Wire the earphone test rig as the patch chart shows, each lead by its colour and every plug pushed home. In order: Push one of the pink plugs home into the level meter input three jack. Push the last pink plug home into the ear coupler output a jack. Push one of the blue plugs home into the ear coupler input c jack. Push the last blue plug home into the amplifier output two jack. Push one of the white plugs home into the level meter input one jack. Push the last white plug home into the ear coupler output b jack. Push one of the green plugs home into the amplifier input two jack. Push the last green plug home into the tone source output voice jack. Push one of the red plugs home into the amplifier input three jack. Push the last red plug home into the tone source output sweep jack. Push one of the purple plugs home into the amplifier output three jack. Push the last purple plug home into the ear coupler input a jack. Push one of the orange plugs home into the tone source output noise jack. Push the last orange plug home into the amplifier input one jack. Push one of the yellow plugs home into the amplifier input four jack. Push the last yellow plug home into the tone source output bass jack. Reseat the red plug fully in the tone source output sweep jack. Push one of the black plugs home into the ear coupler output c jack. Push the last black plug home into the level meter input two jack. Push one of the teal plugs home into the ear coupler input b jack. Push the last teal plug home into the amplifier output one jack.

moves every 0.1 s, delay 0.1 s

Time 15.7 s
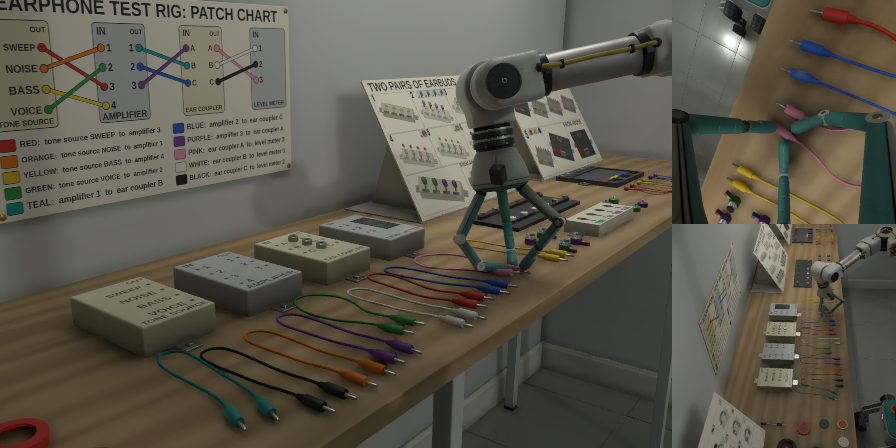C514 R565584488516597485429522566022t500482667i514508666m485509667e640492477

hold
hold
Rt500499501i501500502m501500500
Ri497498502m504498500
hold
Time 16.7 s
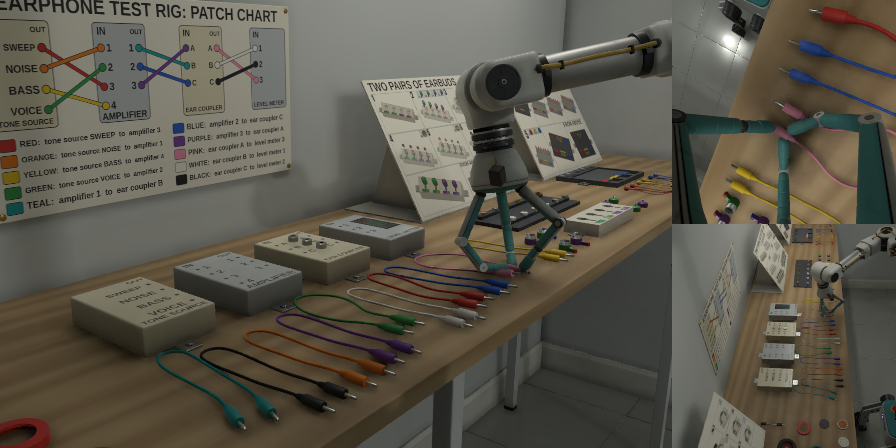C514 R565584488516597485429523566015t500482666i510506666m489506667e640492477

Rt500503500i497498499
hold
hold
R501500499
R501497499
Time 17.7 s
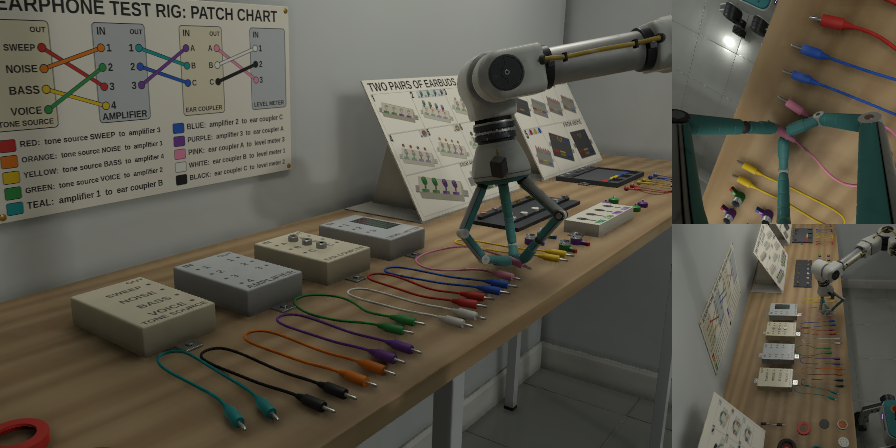C514 R565580487516598485430522568013t500484666i510505666m490505666e641491477

R500442487502513501500i493497497m507497497
R501436485502515501500t500505498m508497497
R501432484503517501500t500506497i492496496m508496496
R501431483503518501500i491496495m509496495
R501430483503518501500t500506497i490495495m509495495
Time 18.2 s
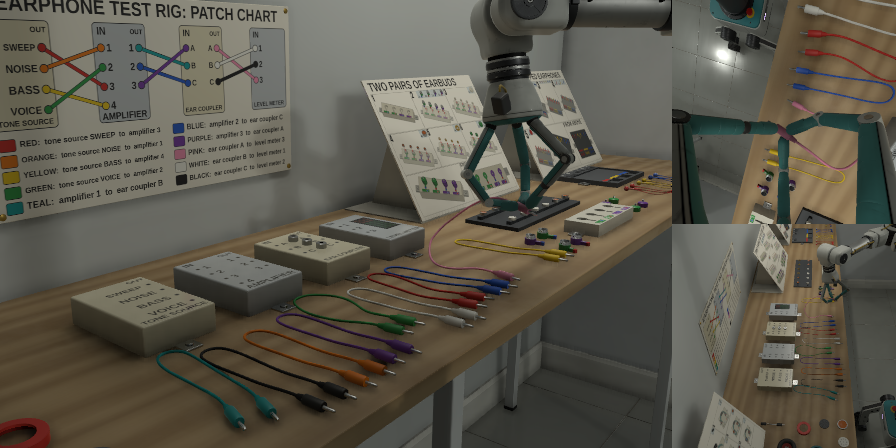C514 R565557483511598486443518580012t500484666i509505667m490505667e647486475

R501430483503518501500t500507496i489495494m510495494e506483495
R501429483502518501500e503481496
R501429482502518501500t500506497i491496495m509496495e503480496
R501430482502518501500
R501434483503517501500
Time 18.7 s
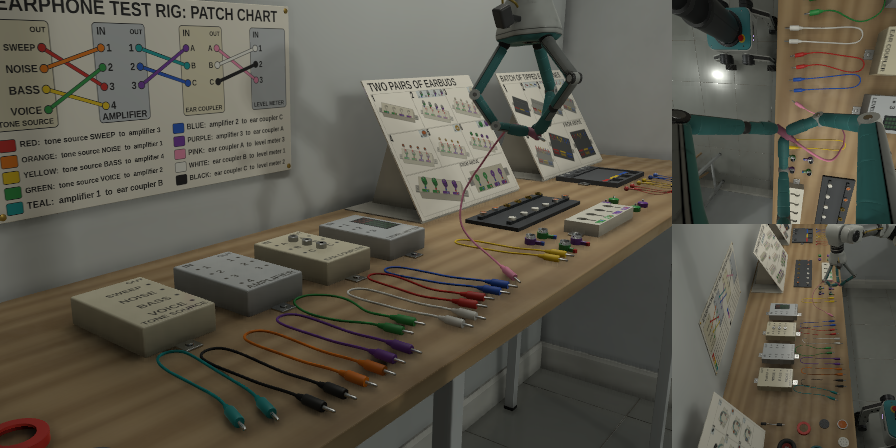C514 R565530477506599488464513593012t500484666i509505667m490505667e649480473

R501439485503516501500m510495494
R501447487502514501500m509496495
R501454488502512500500
R501463490501510500500
R501469491501508500500
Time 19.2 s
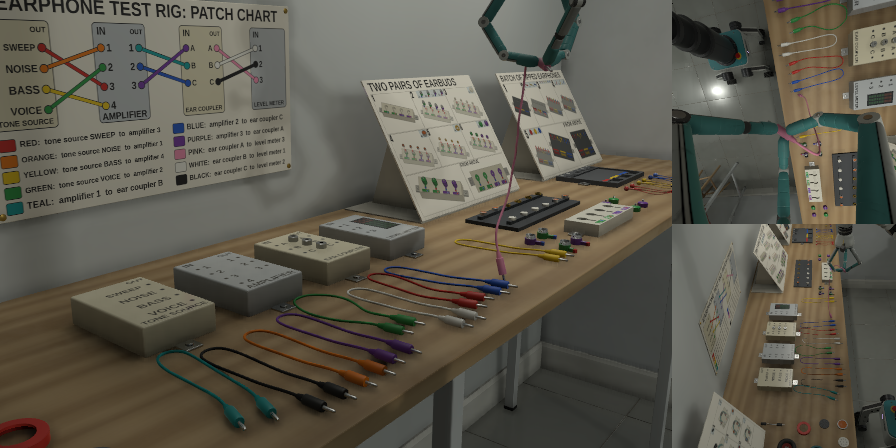C514 R565507472502600491485509598012t500484666i509505667m490505667e647472472

R500476493501506500500
R500482494501504500500
R500489496
R500494498500501500500
hold
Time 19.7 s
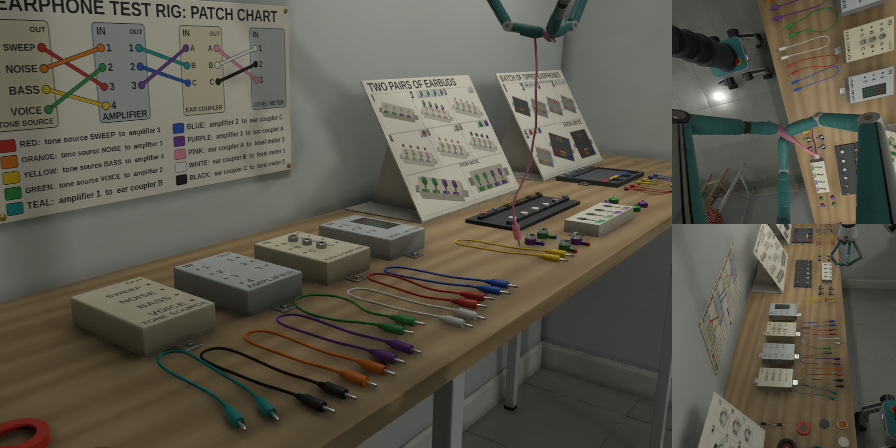C514 R565501470501600492491508599012t500484666i509505667m490505667e646469472

R500498498
hold
hold
hold
hold
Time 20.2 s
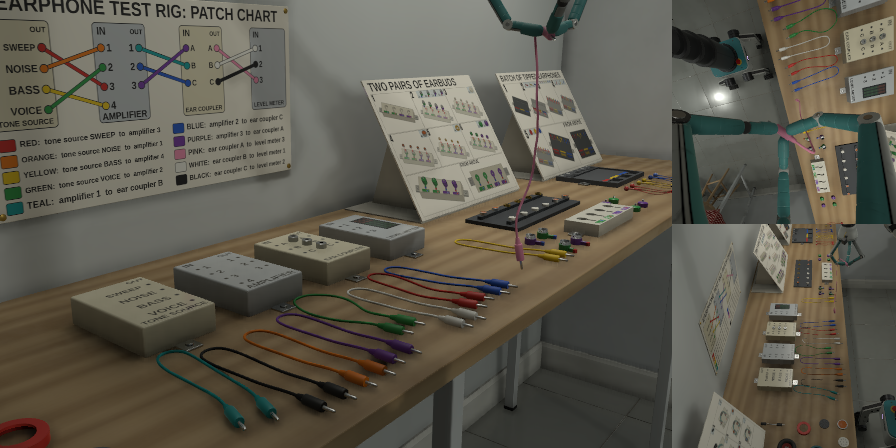C514 R565500470501600491491509599012t500484666i509505667m490505667e646469472

hold
hold
hold
hold
Rt500505498
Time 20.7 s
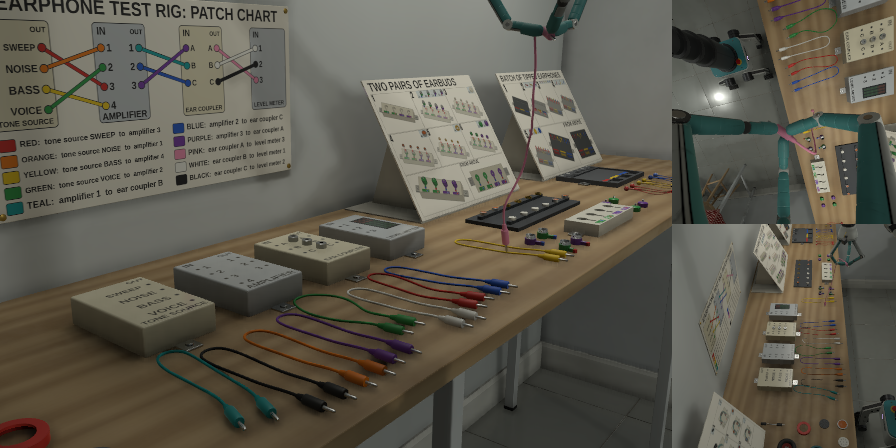C514 R565500470501600491491509599012t500484666i509505667m490505667e646469472

R501499497
R503501496
R506505493501500500500
R507511492502500501500
R507519492504500501500
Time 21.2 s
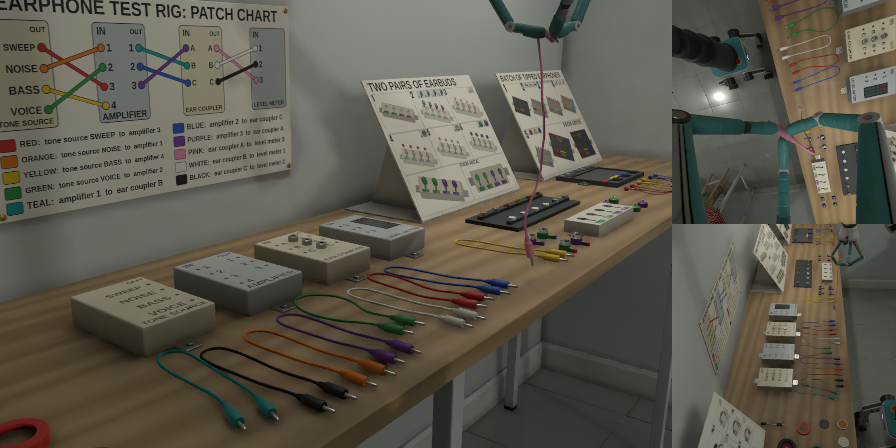C514 R566501469501600492491508599012t500484666i509505667m490505667e647469472

R504526493507500501500
R500533496509500501500e514513497
R495538500511500501500
R489541505512500501500
R483542511514500501500
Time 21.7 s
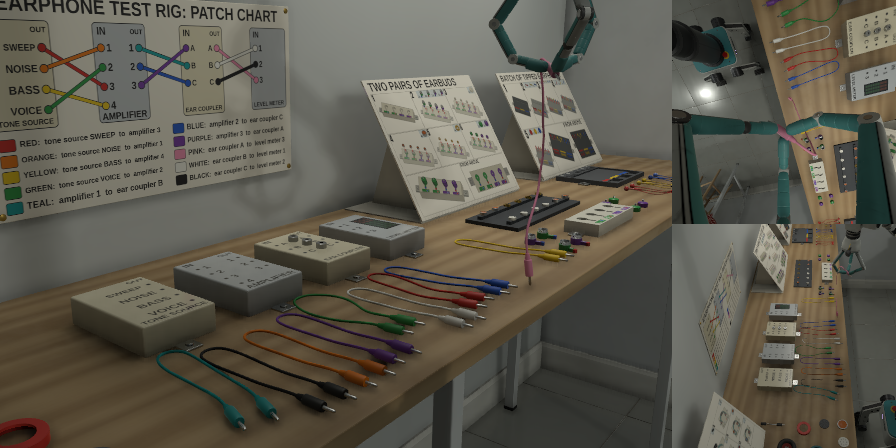C514 R567513469500600502491498600012t500484666i509505667m490505667e651474471

R477542516515500502500
R471542521515500502500
R466542525516500502500t500506497i489495494m511495494
R463542528516500502500t500507497i488495493m512494493
R461542529516500502500t500508496i487494492m514494492e475507510
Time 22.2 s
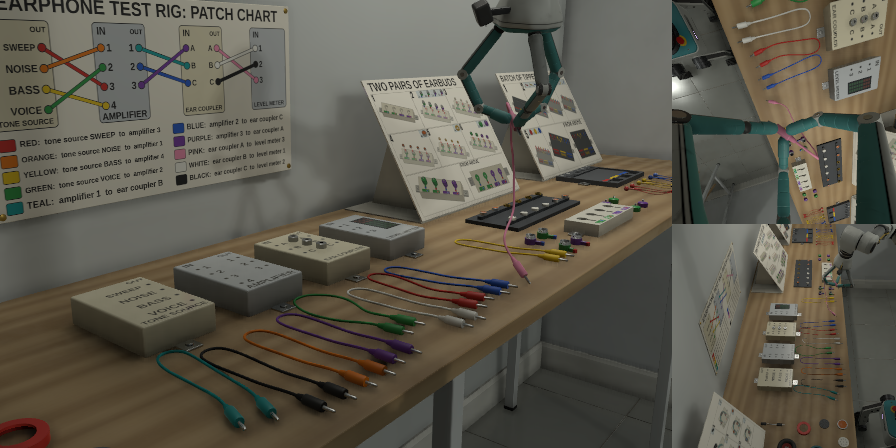C514 R557530478499598521491479597012t500484666i509505667m490505667e647477474

R461541530516499502500e473507510
R460539531516499503500
R459536532515499502500m513494492
R456532534514500502500
R454528535512500502500
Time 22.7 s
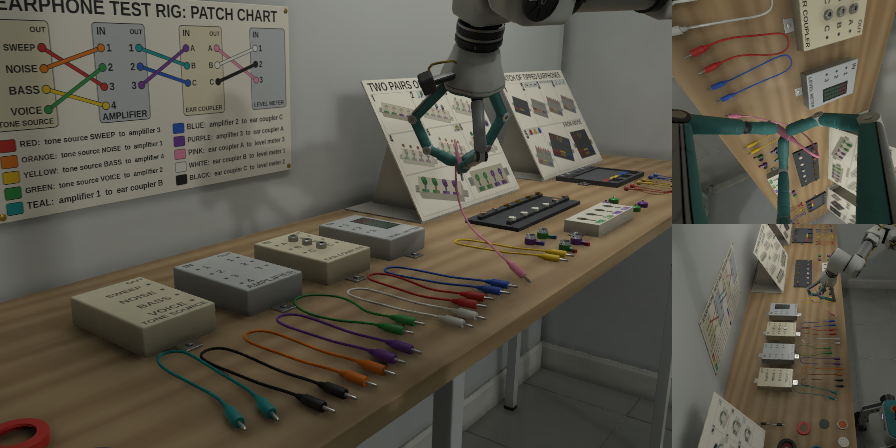C514 R539547493497591542492458590011t500485666i509504667m490505666e631480478

R452524536511500502500e457506506
R451521537511500502500
R452520537510500502500
R455521536509499502500
R460522533508499502500e465513501
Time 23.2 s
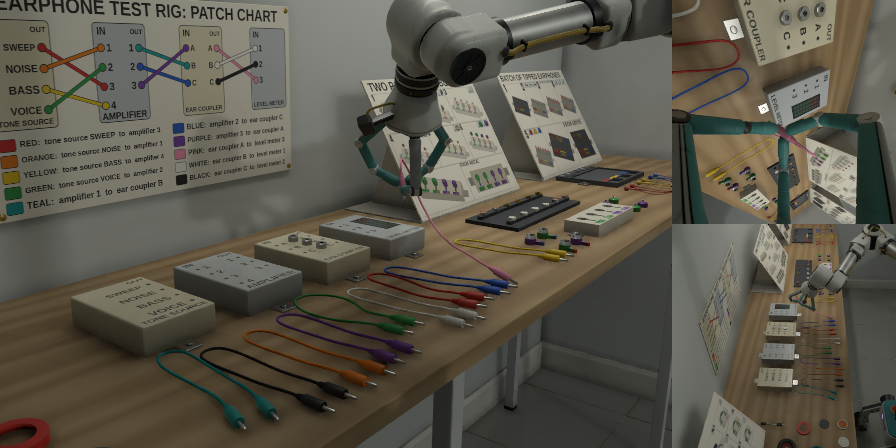C514 R522555507496585553493447585011t500485666i509504666m490505666e617482480

R468523529507499502500e470512500
R478523522
R487522515503500501500
R494518508
R498513503
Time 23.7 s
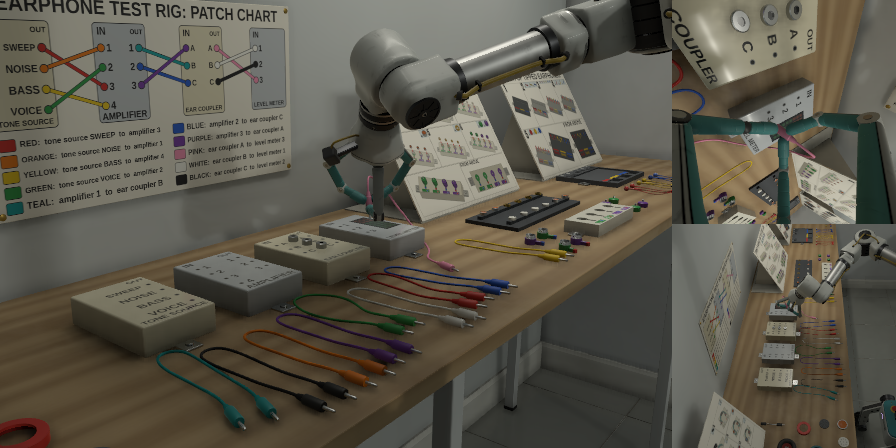C514 R511565518495581558493442581011t500485666i509504666m490505666e605486480

R500508501
hold
hold
hold
hold
R500499500501500500500
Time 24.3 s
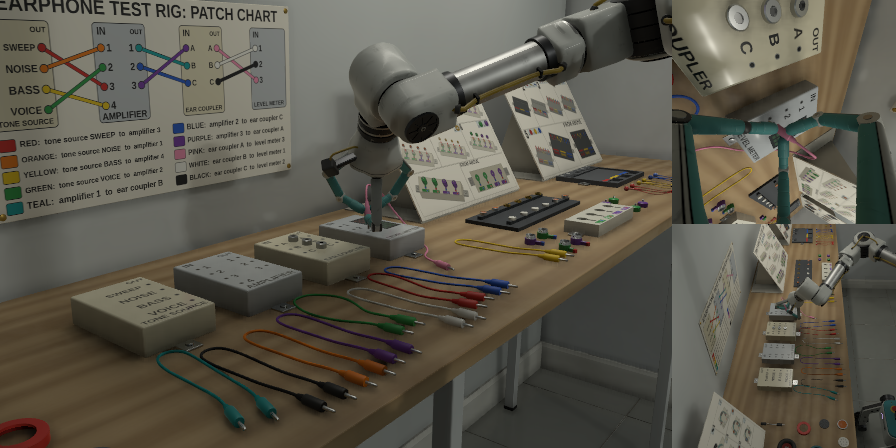C514 R511568519494581558493441581011t500485666i509504666m490505666e604488480

R500500502
R500502505502500500500
R499504506
R500505503
R500506500501500500500
